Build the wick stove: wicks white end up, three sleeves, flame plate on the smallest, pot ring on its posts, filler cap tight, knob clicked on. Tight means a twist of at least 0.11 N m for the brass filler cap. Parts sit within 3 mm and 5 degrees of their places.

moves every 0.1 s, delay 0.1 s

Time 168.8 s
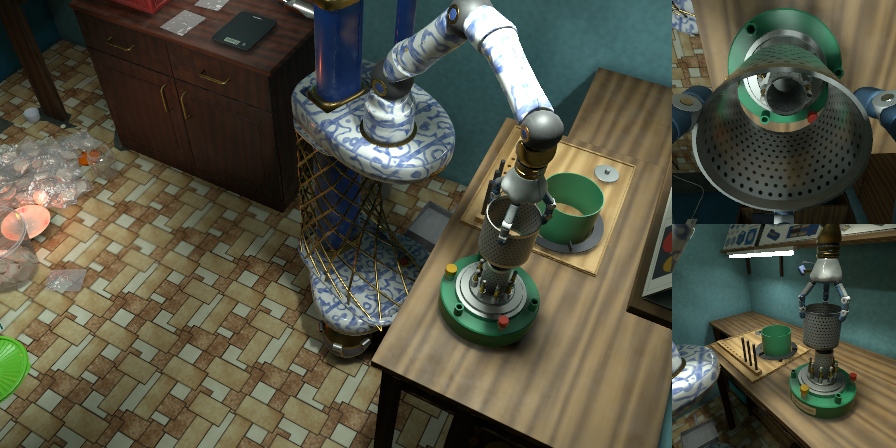C550 R597758466500600501548500412110t500436647i554531647m445532647e573682544

R499509496
hold
R500499500
hold
hold
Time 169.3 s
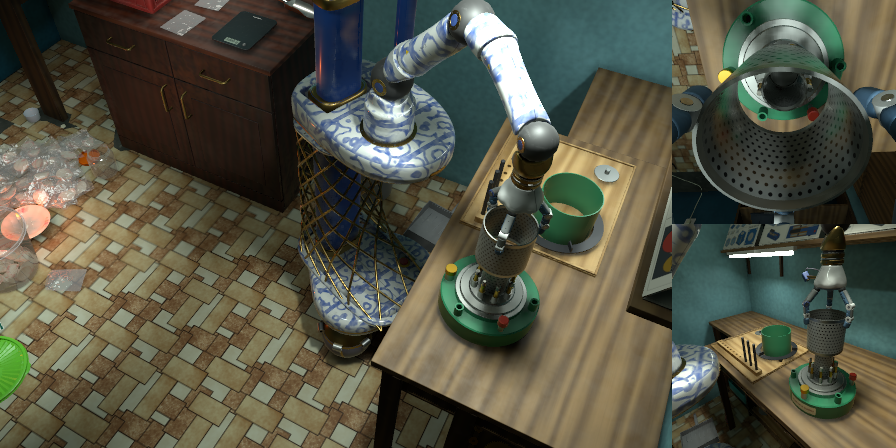C550 R596761464501600500548500412110t500436647i554531647m445532647e573684541

hold
hold
hold
R500499501
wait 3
R500511500
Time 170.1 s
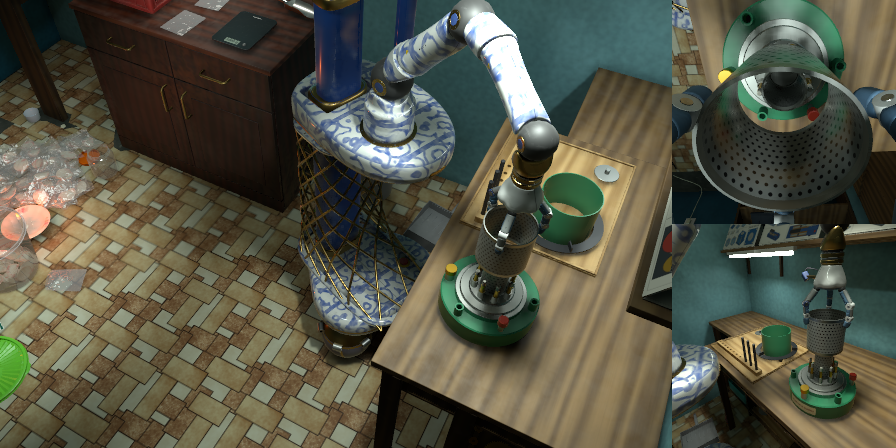C550 R596761464501600500548500412110t500436647i554531647m445532647e573684541

R500523500
R500532500i478489499m522488500
R500535500
R500537500
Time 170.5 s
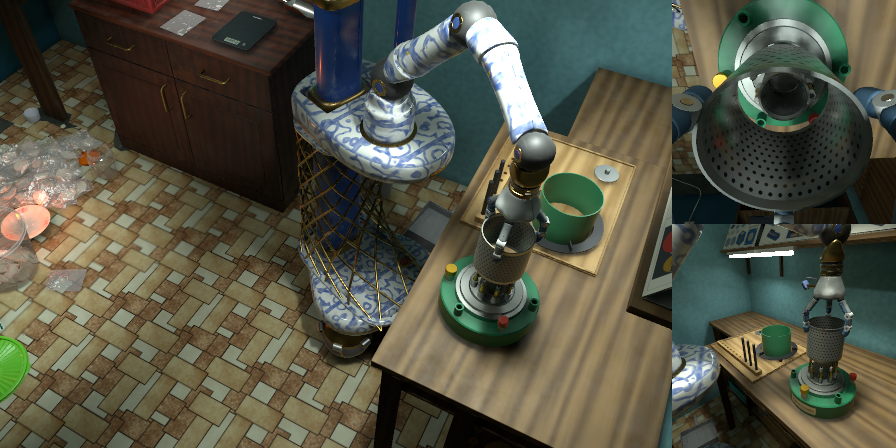C550 R596770464500600500548500412110t500436647i554531647m445532647e575685540

R501536499
R500532500
R500526500
R500518501
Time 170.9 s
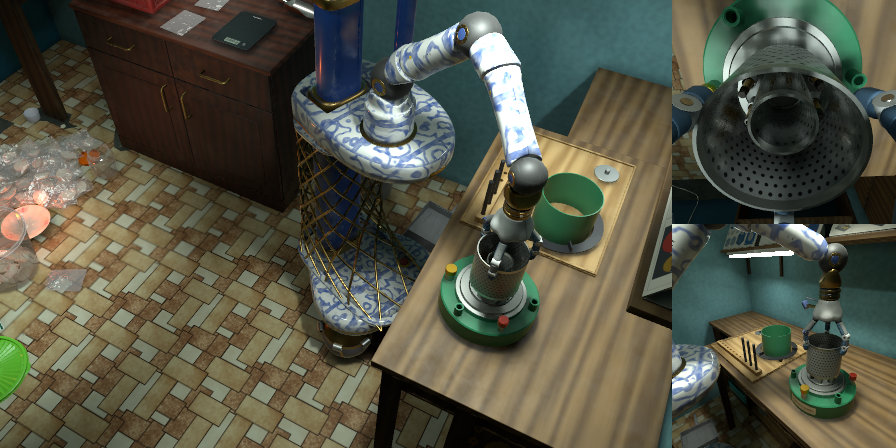C550 R596785464500600500548500412110t500436647i553531647m445532647e577689536

R500510500
R500506500
R500505500
R500503500
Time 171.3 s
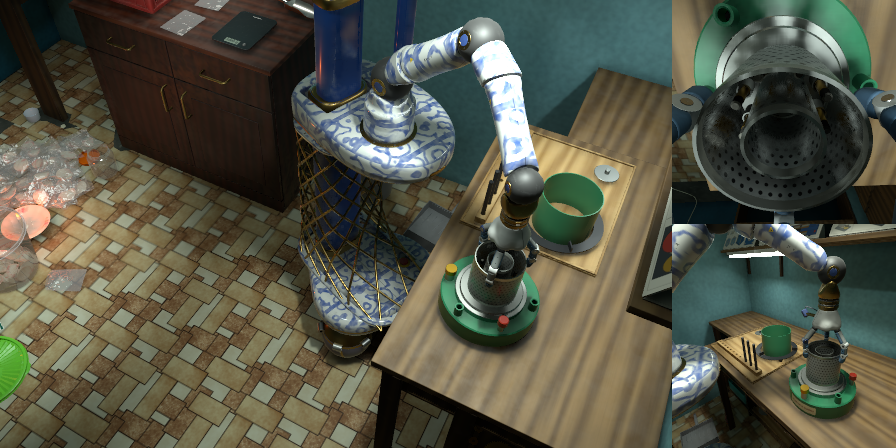C550 R596791464500600500548500412110t500436647i553531647m445532647e578691534

hold
hold
R500499500
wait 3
R500500500t500509501i487493501m514493501
Rt500502500i498499500m502499500
Rt500499500i501500500m499500500
Rt500498500i501501500m499501500
Rt500498500i501501500m499501500
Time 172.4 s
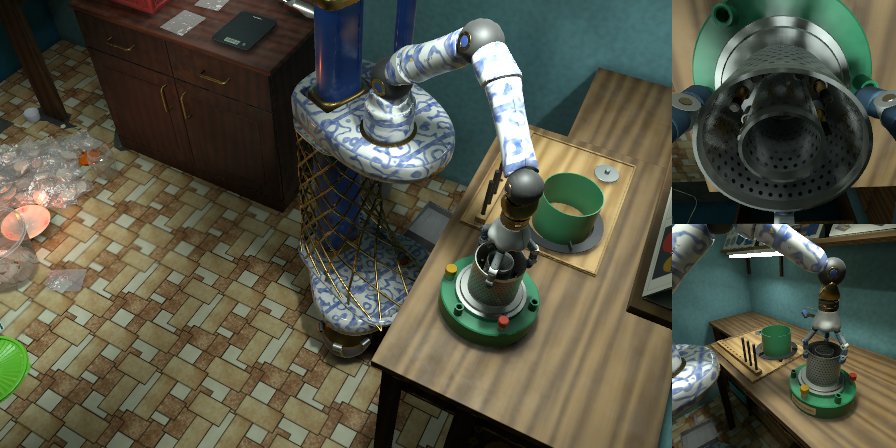C550 R596792464500600500548500412114t500435647i555532647m443533647e578692534

Rt500498500i502501500m498501500
Rt500497500i503502500m497502500
Rt500497500m498501500
Rt500498500
Ri502500500
R500498500t500497500i504502500m497501500
R499493500t500495500i506503500m495502500
R499487501m496502500
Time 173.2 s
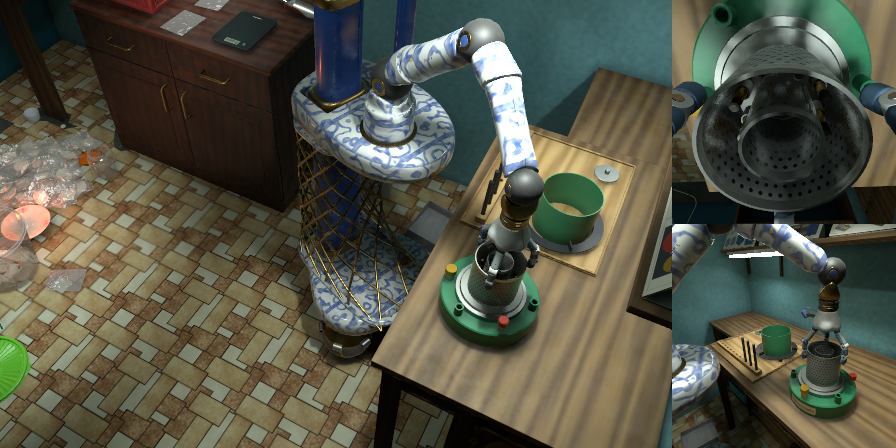C550 R596792464500600500548500412122t500430647i559535647m440535647e578692534

R499482501
R504479504t500498500i502501500m498501500
R513476514t500493500i506503500m493504500
R523478525t500493500i507503500m493504500
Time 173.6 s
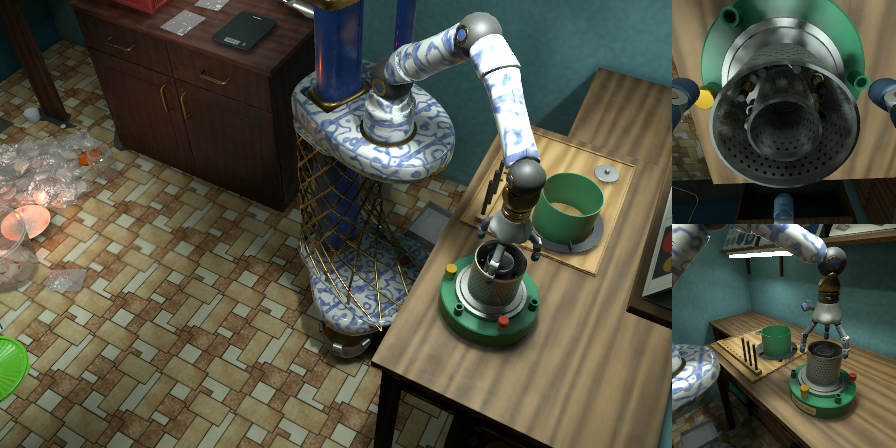C550 R596785465501600500547500412132t500425647i564538647m436537647e577689537

R533486535
R539495541t500498500i502501500
R541503543
R540508543
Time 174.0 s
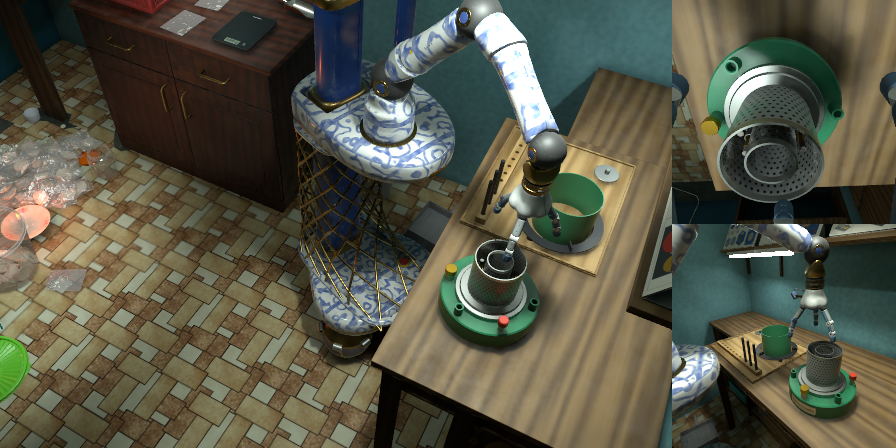C550 R609778478500600499548499412142t500418647i571541647m429541646e579683547

R540510542
R540511543e516502521
R540511543
R539512543
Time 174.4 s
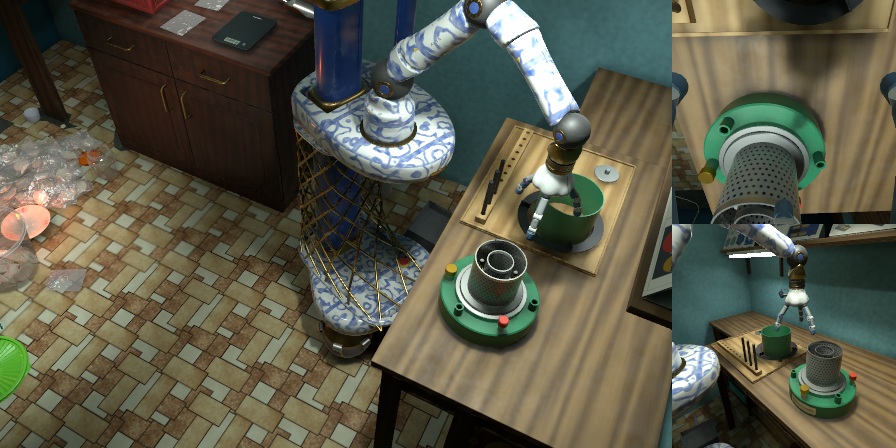C550 R626782496500600499547499412142t500418647i571541647m429541647e584683556

R539512543
R539513543
R539514543
R536517540501500500500
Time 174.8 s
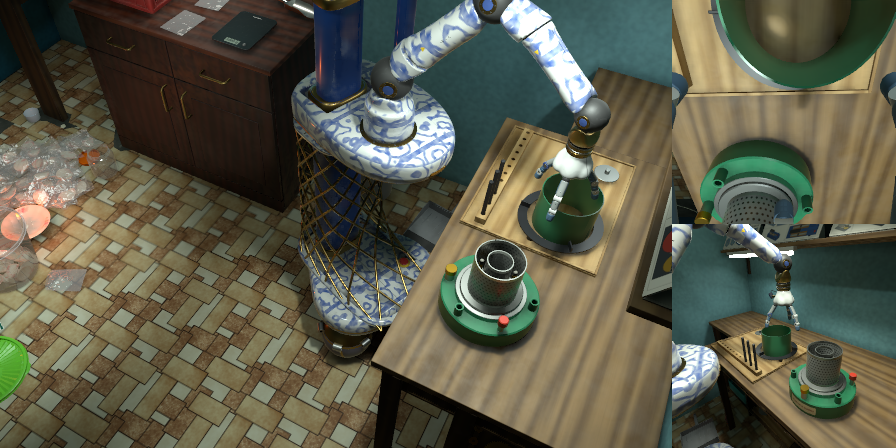C550 R643788515500600499547499412142t500418647i571541647m429541647e591686564

R531519533
R524520525
R513519514
R505515506
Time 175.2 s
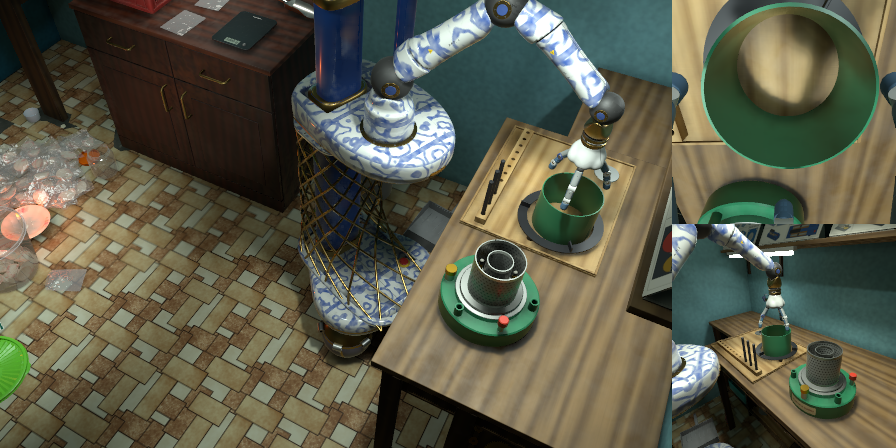C550 R656796529499600500547500412142t500418647i571541647m429541647e599691569

R501508502
hold
hold
hold
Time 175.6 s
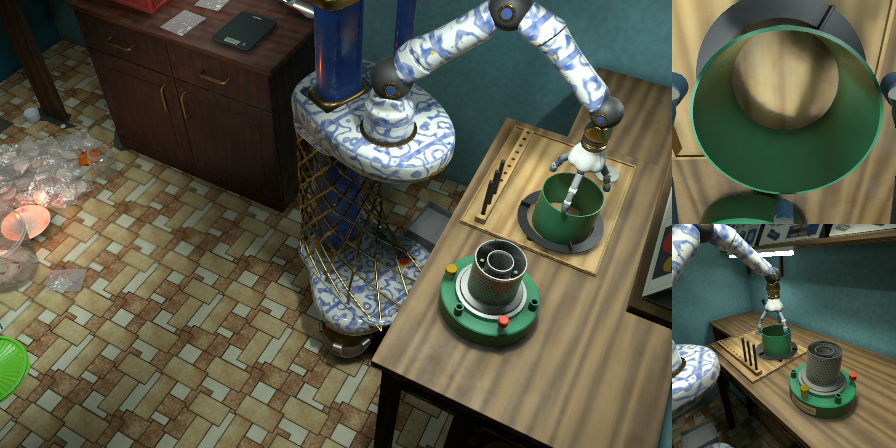C550 R658800531500600500547500412142t500418647i571541647m429541647e601693569

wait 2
Rt500497498i502502498m497502498
Rt500488493i510506494m490506494
Rt500479486i518511487m482511487
Rt500476483i521512484m479512484
Rt500483486i516509487m484510487
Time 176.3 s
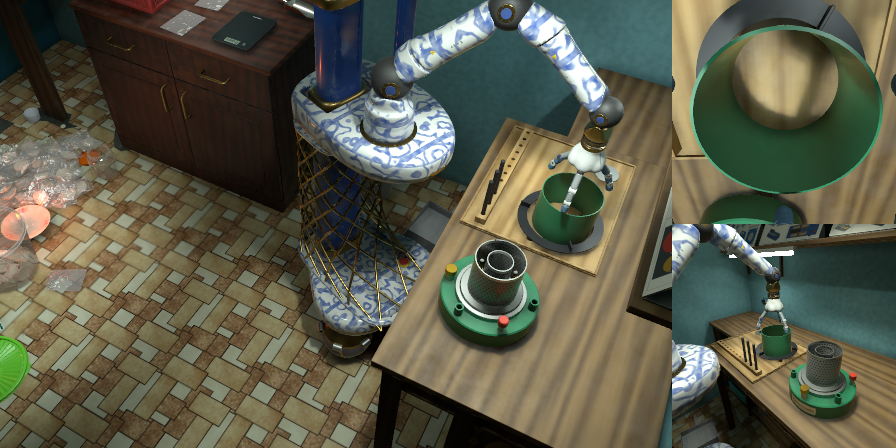C550 R658800531500600500547500412142t500403638i583548639m417548639e601693569

hold
Rt500498497
hold
Rm499500499
R500505499
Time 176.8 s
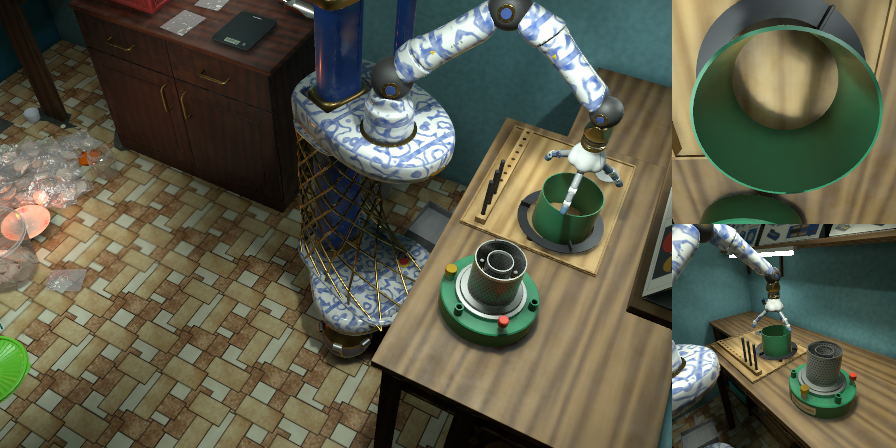C550 R658800531500600500547500412142t500391627i595555629m405555629e601693569

R500512497t500502502i499499501m501499501
R500515497t500507507i493496505m507496505
R500514498t500505504i495497503m505497503
R500511500t500504503i495497503m504497503
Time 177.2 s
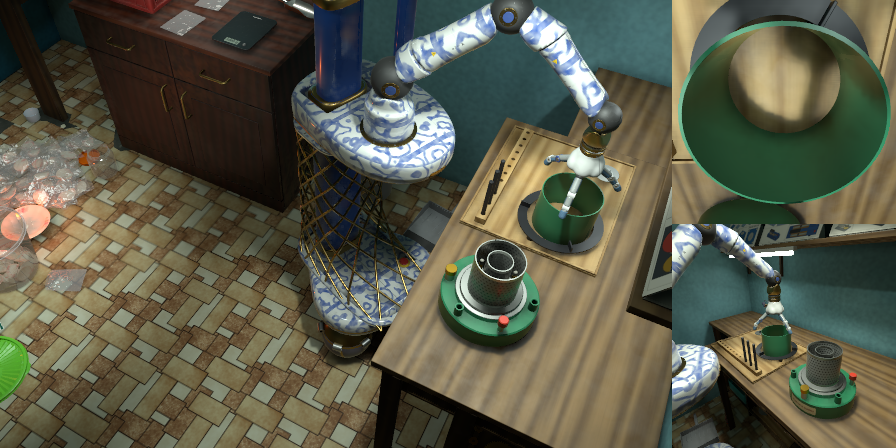C550 R658804530500600500547500412142t500393629i593554630m406554630e602695568

R500507500t500507505i496498503m504497503
R500503500t500505504i495497503m505497503
Rt500505504i495497504
Rt500504503m504498503
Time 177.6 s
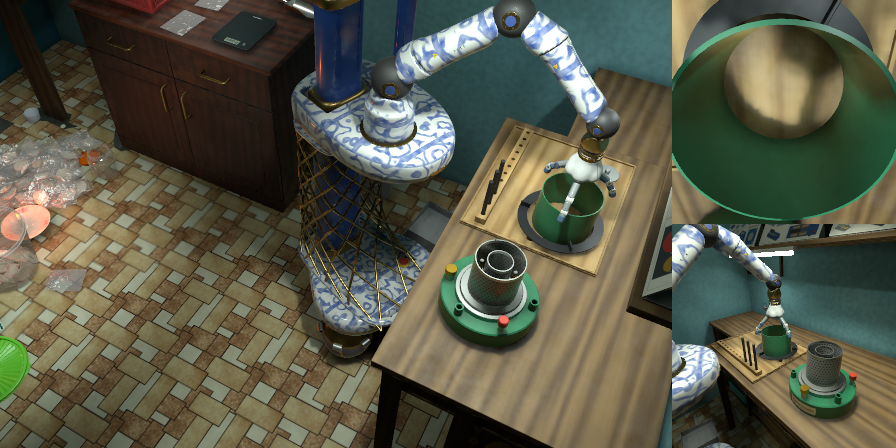C550 R658807530500600500547500412142t500401635i587550635m413550634e603697568

Rt500504503i496498503m503498503
Rt500504503i496498503m503499503
Rt500504503i496498503m504498503
Rt500504503i497498503m504498504
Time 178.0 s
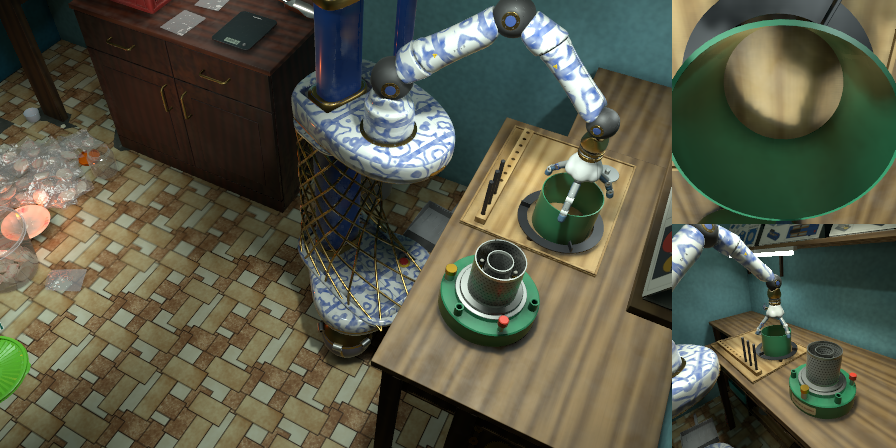C550 R658807530500600500547500412142t500405639i582547638m417548638e603697568

Rt500504503i497498503m504497504
Rt500504503i497498503m504498504
Rt500504502i496497503m506496504
Rt500504502i495497503m507496504
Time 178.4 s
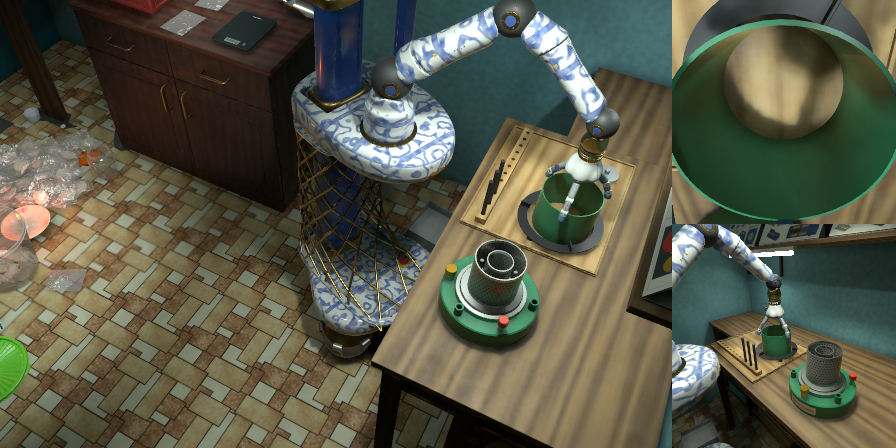C550 R658807530500600500547500412142t500410642i579545642m421546642e603697568

Rt500504502i495497503m508496504
Rt500500499i497499502m505497503
Rt500507502i488493505m514492505
Rt500515505i478488508m523486508
Rt500518506i474485508m528484508
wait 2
R500494500
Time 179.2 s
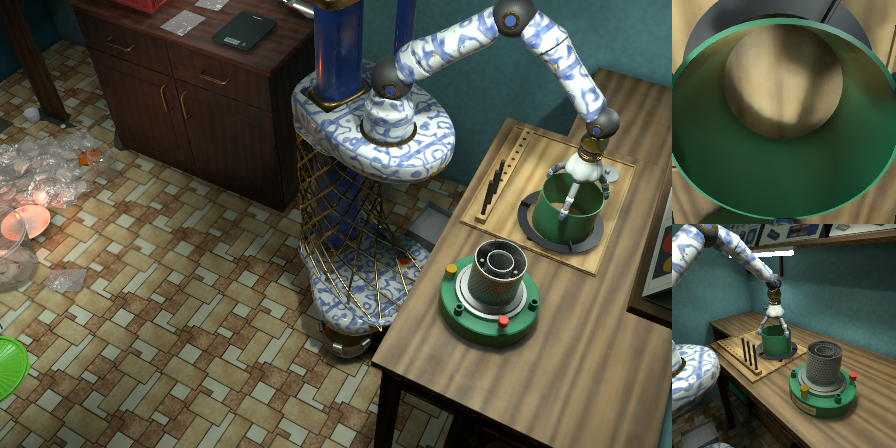C550 R658807530500600500547500412142t500414644i574542644m426542644e603697568

R500486500t500517505e496494506
R500478500
R499473500
R494466494
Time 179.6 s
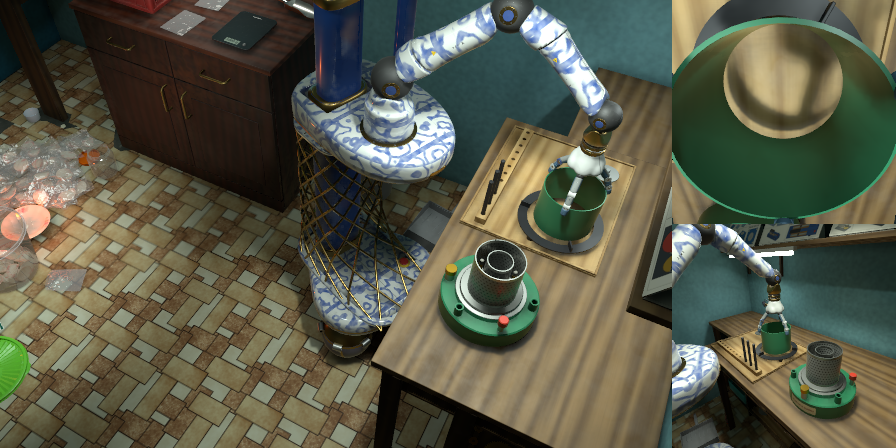C550 R658801530500600500547500412142t500414643i574542644m426542644e602695569

R487459486
R477457476
R469459467
R464461462i476487507m524485508
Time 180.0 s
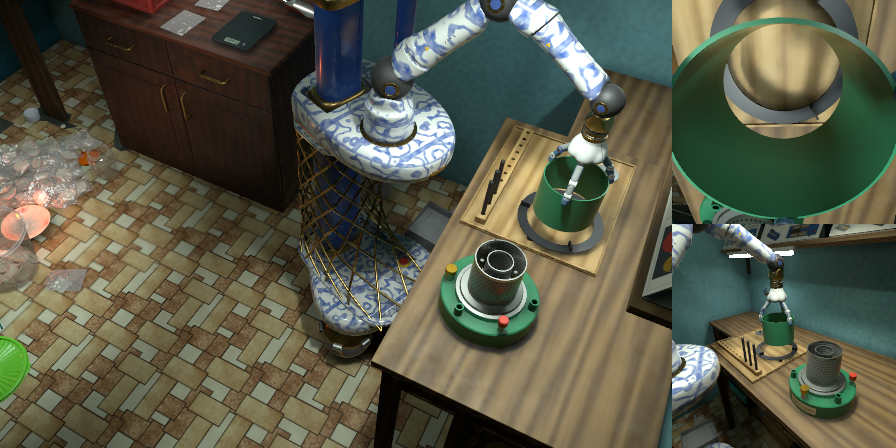C550 R649782521500600500547500412142t500414643i574542644m427542645e591685567

R463462460
R463463460
R463464460
R462465460
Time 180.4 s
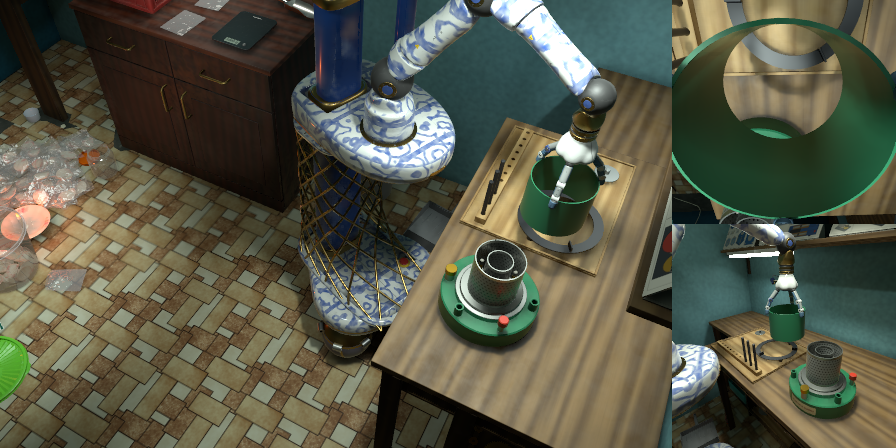C550 R634767504501600500548500412142t500414643i574542644m426542645e582679561

R461466460
R460470458e489498487
R458475456
R458482455t500518506i478487507
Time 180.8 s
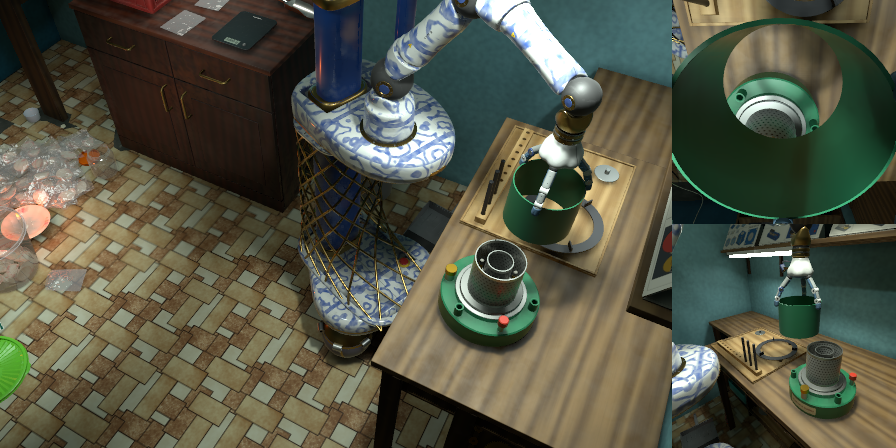C550 R619755488501600501548500412142t500414643i574542644m426542645e577678557

R457488454
R459496457
R464504462
R474511473
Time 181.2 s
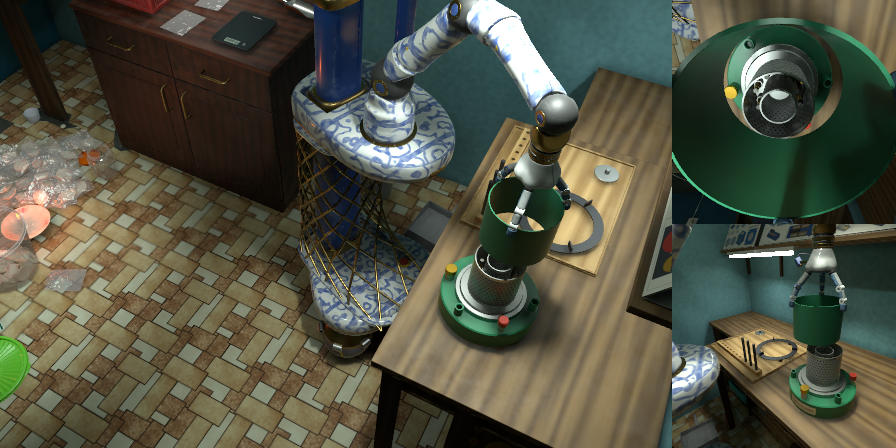C550 R601752470500600501548501412142t500413643i574541644m426542645e574681547

R486515485
R495511495
R499505499499500500500
hold
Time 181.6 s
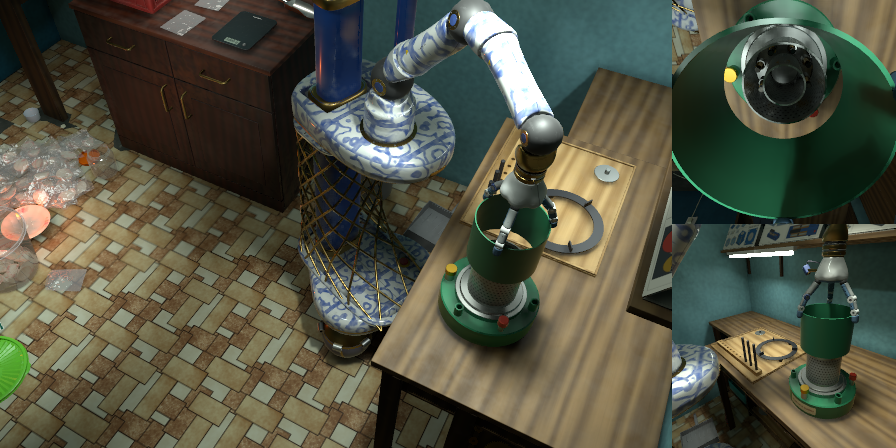C550 R596757464500600501548501412142t500413643i574541644m426542645e573684541

Rt500519506m524484507
hold
hold
R500508500
R500518500
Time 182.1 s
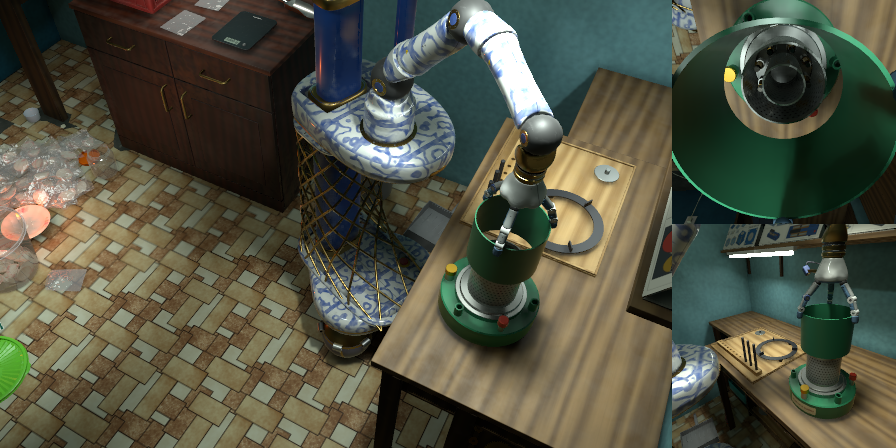C550 R596757464500600500548500412142t500413643i574541644m426542645e573683541

R500526499
R499529500
R499531500t500520506i479488506m523485507
R500531500
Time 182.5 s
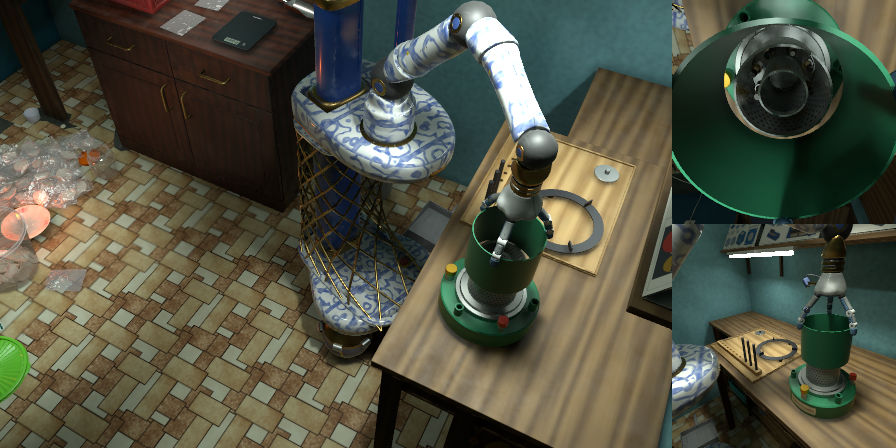C550 R596768464500600500547500412142t500413643i574541645m426542644e574685539

R501531500e508510494
R500530500e509511493
R500526500
R499521500
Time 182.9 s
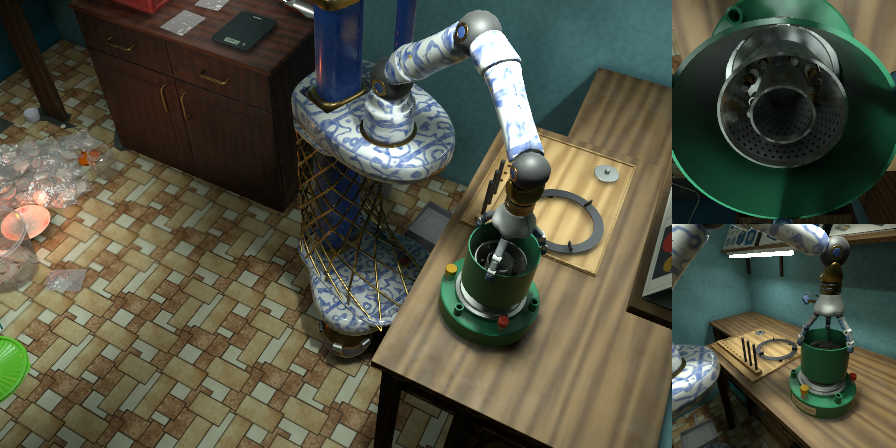C550 R596783464500600500548500412142t500414643i574541644m426542644e578690536

R500514500
R500508501
R500506500
R500505500
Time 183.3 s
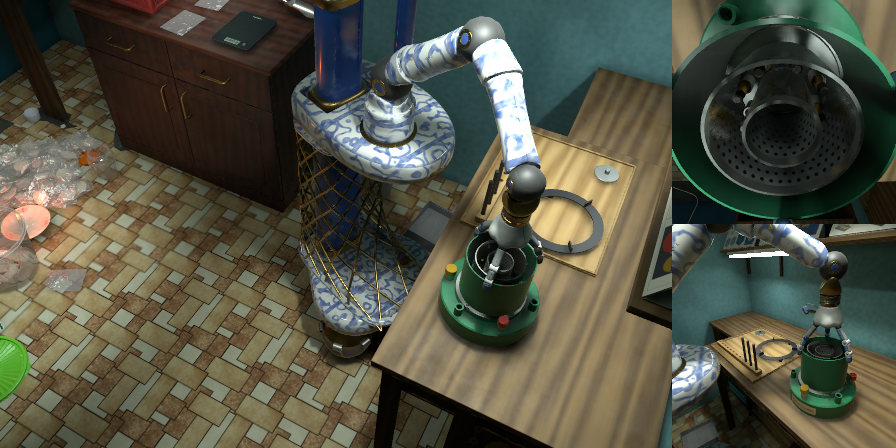C550 R596789464500600500547500412142t500413643i574541644m426542644e579691535

R500503499500500499500
R500500500t500521506m522484507
hold
hold
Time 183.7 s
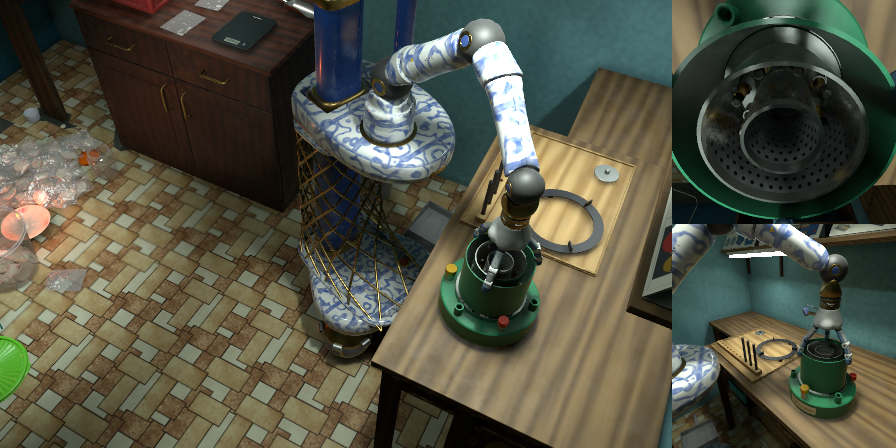C550 R596790464500600501548501412142t500413643i574541644m426542644e579692534

R500501500t500510504i490494504m511492505
Rt500499500i500499500m501500500
Rt500499499i501500500m499500499
Rt500499499i501501500m499501499
Rt500499499i501501500m499501499
R499499500500500500500t500498499i501501500m498501499
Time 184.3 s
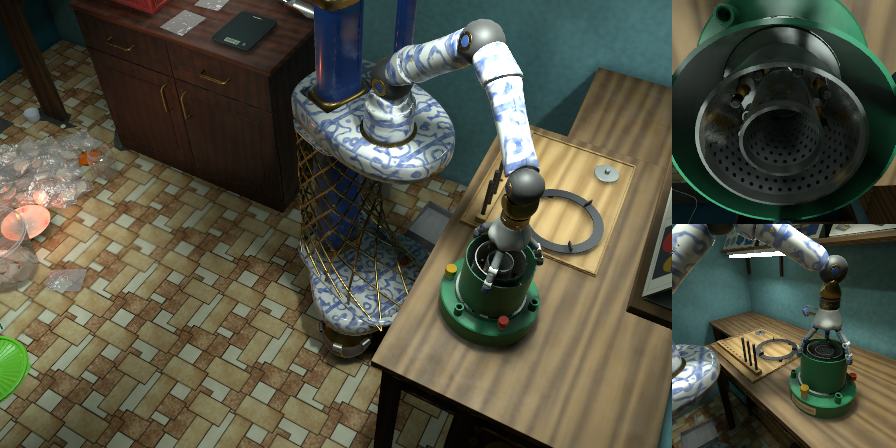C550 R596790464500600501547500412142t500411642i577543643m424543643e579692534

R500496500t500493496i507505495m493504495
R500491500t500492495i511507491m490506493
R500487500t500494496i508506493m493505494
R499484500i503502497m498502498
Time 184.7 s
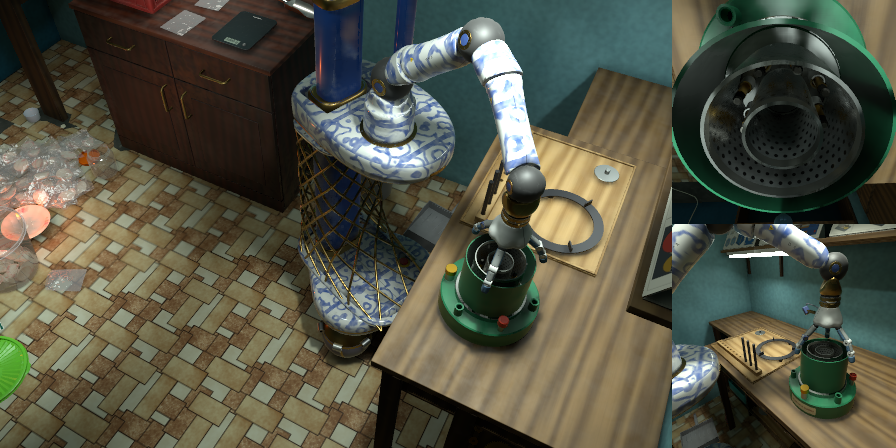C550 R596788464500600501547501412142t500404638i584548638m417547638e578691535

R505481506t500510507i490495507m508496506
R516478517t500514509i488493509m511494508
R527481530500500499500i488494508m511494508
R536490539t500510504i489494505m511494505
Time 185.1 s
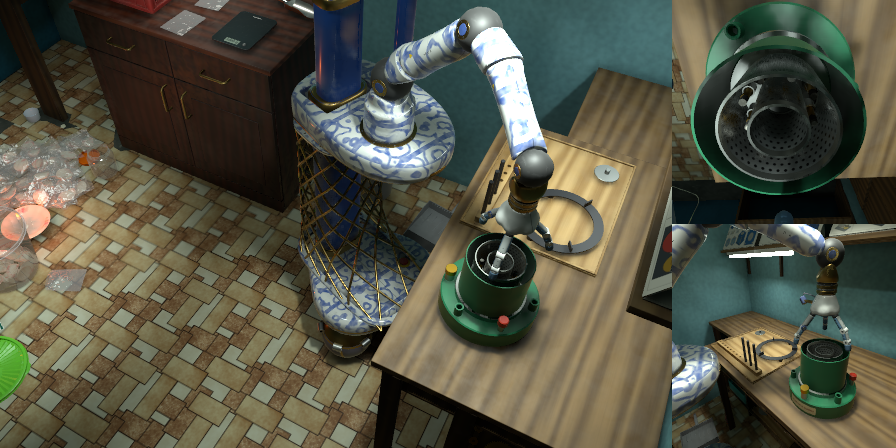C550 R600780468501600501547500412142t500413644i577544643m423545642e578688539

R540500543t500507502i489494503m510494503
R542506544500500499500m509495502
R542510544t500504500i491495501m509494501e513497524
R541512543t500505500i489494500m511493500e515500522
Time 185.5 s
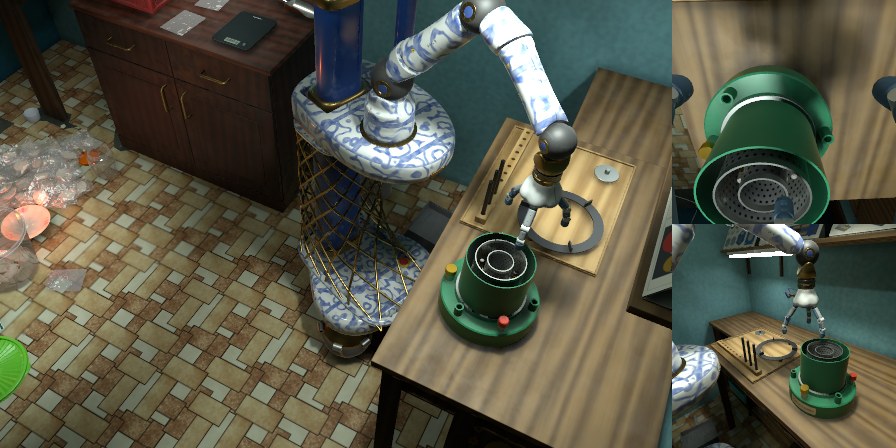C550 R617780486502600500547499412137t500422647i566538646m434538646e580683550

R541515543501500499500t500507500i489494500m510494500e515502519
R540517543501500498500t500510500i490494500m510494500e514504518
R540517543t500509500i490494500m511494500
R540516543t500508500i489494500m511494500
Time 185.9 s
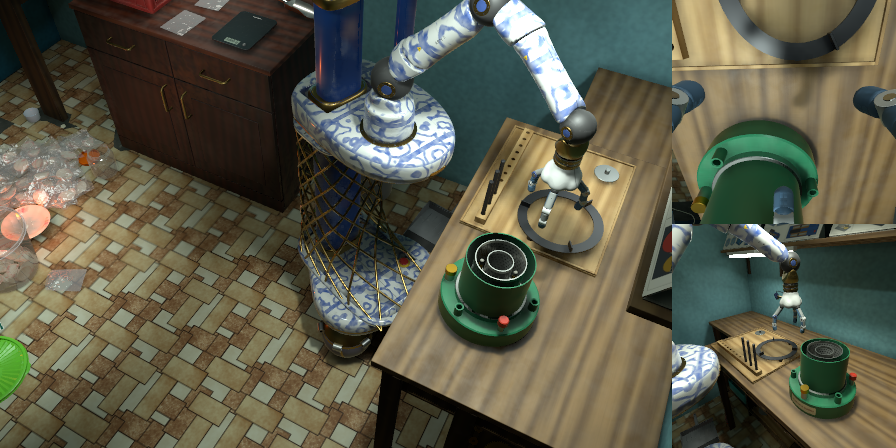C550 R634787505503600500547499412112t500431647i553531647m446531647e587684559

R540515544500500498500t500507500i490494500m511494500
R540515544t500508500i490494500m511494500
R540514543t500509500i490494500m511494500
R540515543500500499500t500510500i490494500m510494500
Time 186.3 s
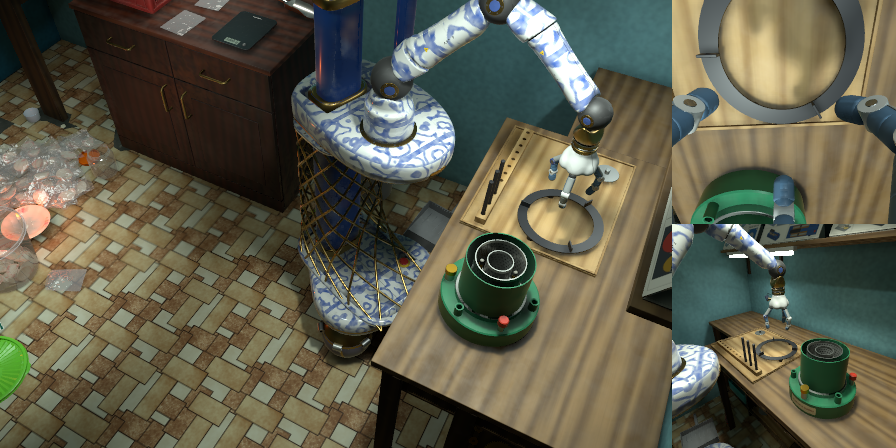C550 R652793523505600500547498412087t500441647i542524647m459524647e594687567

R540516543500500498500t500510500i490494500m510494500
R540516543t500510500i490494500m510494500
R540517543t500511500i490494500m510494500e521522521
R540518542500500498500t500512500i490494500m510494500e520524521
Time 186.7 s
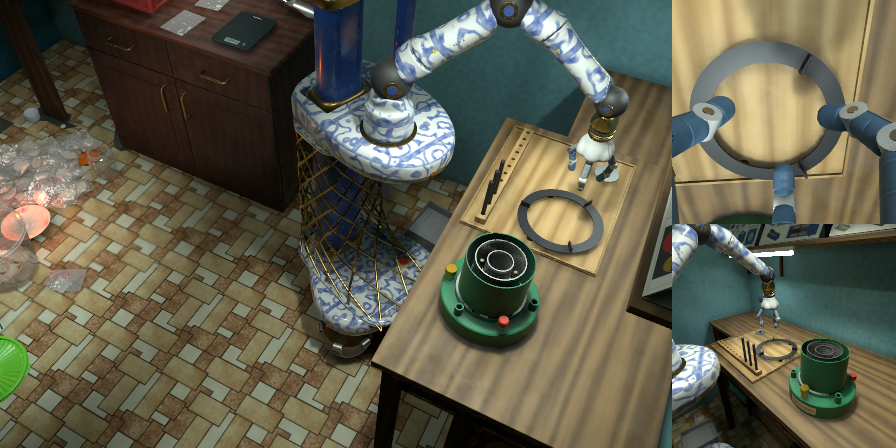C550 R669800542506600500547497412061t500453647i530517647m471517647e602695574

R539518543t500512500i490494500m510494500e519526519
R539518542500499498500t500513500i495497500m505498500e519530518
R539519542t500513500i495497500m505498500
R539520541500500498500t500513500
